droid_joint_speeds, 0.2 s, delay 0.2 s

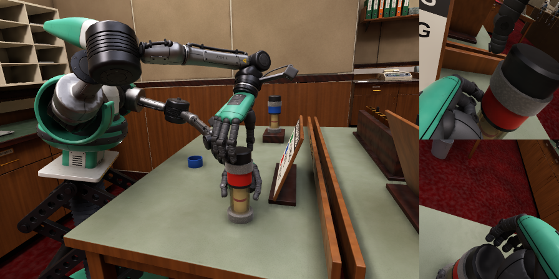R joints 143 46 -133 85 103 -116 159, 499 -387 977, 2 -2 -100, -70 -71 0, 69, tips 14 5 124, 21 87 126, 5 90 125, -13 87 122, -28 87 109. L joints 88 -14 -94 58 68 -16 81, 496 -380 865, -31 -80 -51, -93 36 0, 41, tips 14 -8 124, 14 -86 126, 6 -43 69, -10 -41 60, -22 -40 54. Torso joints 169. Base. Camera 383 -944 1171, 8 96 -27, 99 -10 -6

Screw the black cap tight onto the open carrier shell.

[0.11, 0.01, -0.01, 0.07, -0.10, 0.00, -0.24, 0.16, 0.001, -0.008, 0.000, -0.001, 0.010, 0.000, 0.002, 0.009, 0.000, 0.000, 0.013, 0.000, 0.000, 0.006, 0.000, 0.04, 0.28, 0.05, 0.29, 0.02, -0.04, -0.02, 0.44, -0.002, 0.025, 0.000, -0.003, -0.028, 0.000, 0.000, 0.000, 0.000, 0.000, 0.002, 0.011, 0.001, 0.003, 0.005, 0.000, 0.000, 0.000, 0.00]
